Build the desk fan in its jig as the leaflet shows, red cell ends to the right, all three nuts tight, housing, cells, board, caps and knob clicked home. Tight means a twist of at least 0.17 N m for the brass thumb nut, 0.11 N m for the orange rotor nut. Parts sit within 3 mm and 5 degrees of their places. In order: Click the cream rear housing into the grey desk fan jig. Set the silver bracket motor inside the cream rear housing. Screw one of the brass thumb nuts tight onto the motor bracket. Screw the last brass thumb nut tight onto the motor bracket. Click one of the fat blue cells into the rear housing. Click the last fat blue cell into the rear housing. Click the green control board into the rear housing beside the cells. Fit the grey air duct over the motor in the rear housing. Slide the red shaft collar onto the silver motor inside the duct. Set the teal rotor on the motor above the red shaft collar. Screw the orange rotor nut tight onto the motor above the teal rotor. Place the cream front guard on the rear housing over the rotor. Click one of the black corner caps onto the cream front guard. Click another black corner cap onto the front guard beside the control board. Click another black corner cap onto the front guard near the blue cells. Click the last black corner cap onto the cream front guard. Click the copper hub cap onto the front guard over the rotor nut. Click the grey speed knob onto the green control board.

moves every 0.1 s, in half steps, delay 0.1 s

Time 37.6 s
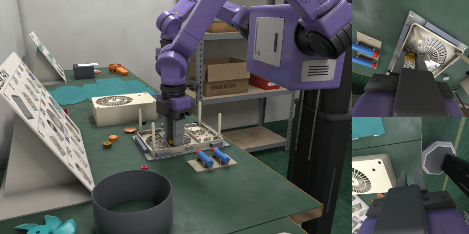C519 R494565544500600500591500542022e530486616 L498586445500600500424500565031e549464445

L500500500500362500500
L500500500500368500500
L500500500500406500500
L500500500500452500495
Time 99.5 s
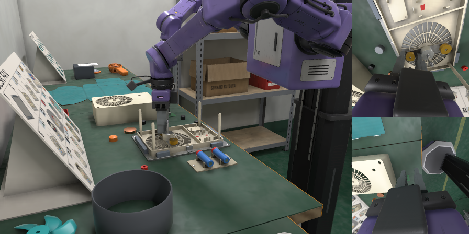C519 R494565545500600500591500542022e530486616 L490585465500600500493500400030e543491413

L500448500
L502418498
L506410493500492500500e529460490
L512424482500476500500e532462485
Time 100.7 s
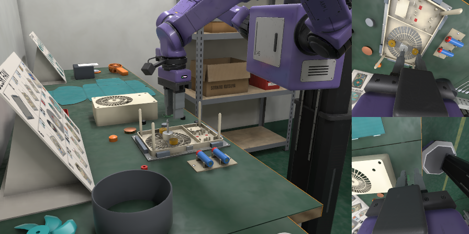C519 R494565545500600500591500542022e530486616 L500570449499600500564501423031e562475404

L539518437498418498500
L539520439498418500500
L540520440500418500500
L541520438500416500500
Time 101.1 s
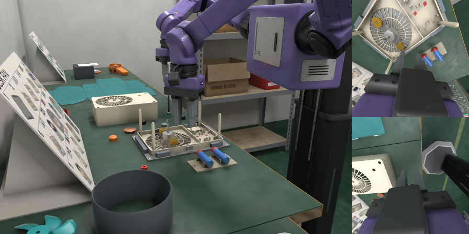C519 R494565544500600500591500542022e530486616 L507573438500600500593500464031e569472400

L541520438500416500500e539486490
L539520439498418500500e534486493
L535518444498426498500
L529514455498440498500
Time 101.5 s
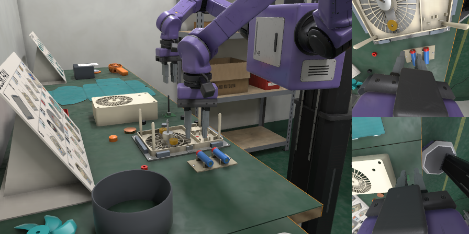C519 R494565544500600500591500542022e530486616 L514576427499600500599500513031e575470399

L519510470500458500500
L510504484500478500500
L504502493
hold
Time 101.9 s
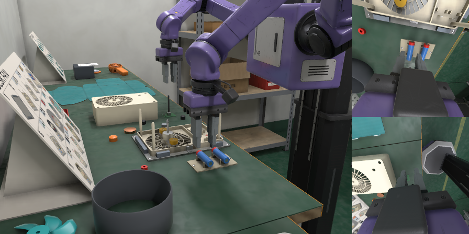C519 R494565545500600500591500542022e530486616 L517578422500600500593500537031e577469399

hold
hold
L500516500
L502530500498500500500
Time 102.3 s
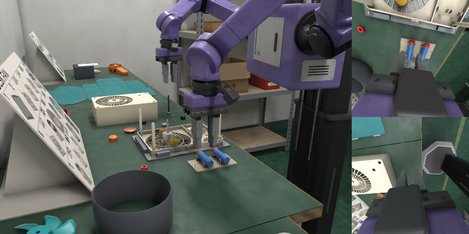C519 R494565545500600500591500542022e530486616 L517578422500600500593500537031e577469399

L502542500
L500540500
L500534500
L500526500
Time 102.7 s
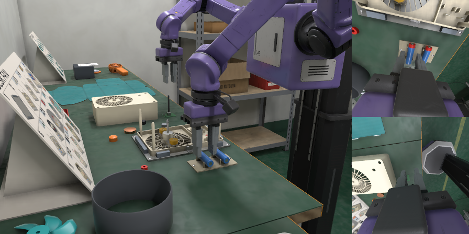C519 R494565544500600500591500542022e530486616 L517585422500600499593500537031e572471400

hold
hold
hold
L500500500500500500470
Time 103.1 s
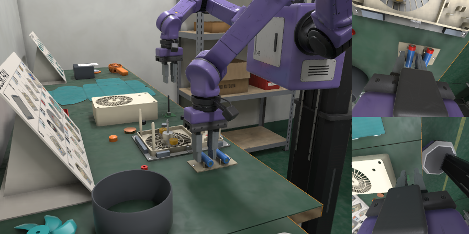C519 R494565544500600500591500542022e530486616 L517587422500600499593500537031e571472400

hold
hold
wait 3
L502478502
L500458510
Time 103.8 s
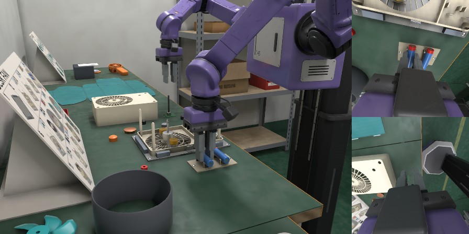C519 R494565544500600500591500542022e530486616 L517587422500600499593500537016e571471400

L500450535e518476510
L499460566
L500478598500500500500
L499492623
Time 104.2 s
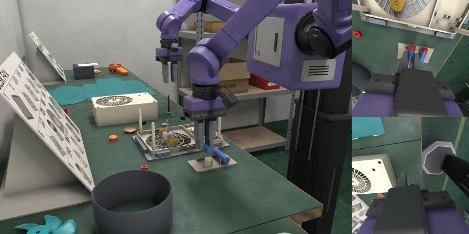C519 R494565544500600500591500542022e530486616 L517580429500600499593500537016e571467404

L500504633
L500508633e437486576
L502510609
L500508580
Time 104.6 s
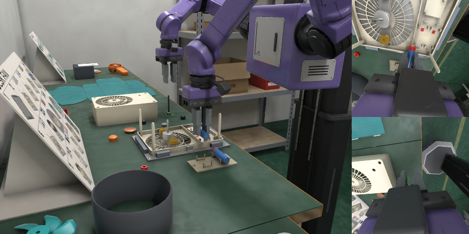C519 R494565545500600500591500542022e530486616 L517580451500600499593500537016e561463418

L500506543
hold
hold
hold
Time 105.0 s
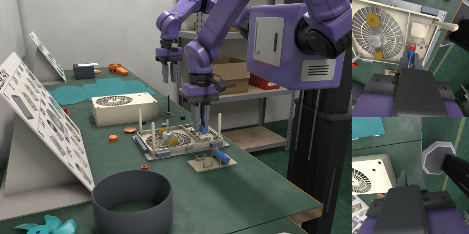C519 R494565545500600500591500542022e530486616 L517581458500600499593500537016e558463421

L500508500
L500516500502500500500
L500520500
L500516500
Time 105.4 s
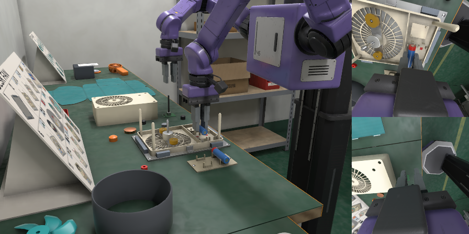C519 R494565545500600500591500542022e530486616 L517583459500600500593500537016e557464421

L500514500
L500512500
L500510500
hold
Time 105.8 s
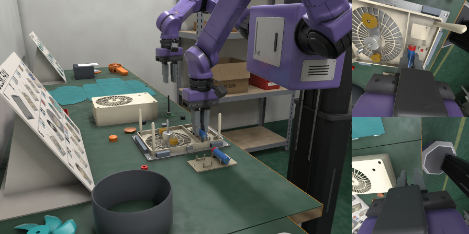C519 R494565544500600500591500542022e530486616 L517585459500600501593500537016e556465422

hold
hold
L500502500500500500510
L500502500500500500505
hold
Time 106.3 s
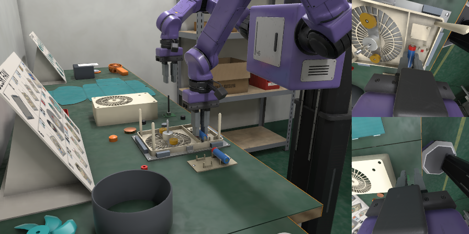C519 R494565544500600500591500542022e530486616 L517586458500600500593500537026e555465422

hold
L500494500
L500486500
L500480500
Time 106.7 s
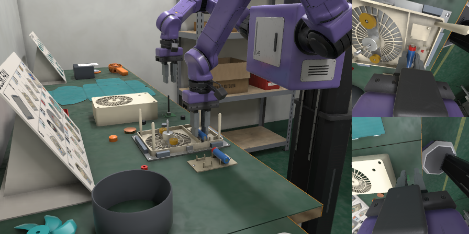C519 R494565545500600500591500542022e530486616 L517586458500600500593500537021e556465422

L500478500
L500482500
L500490500
hold
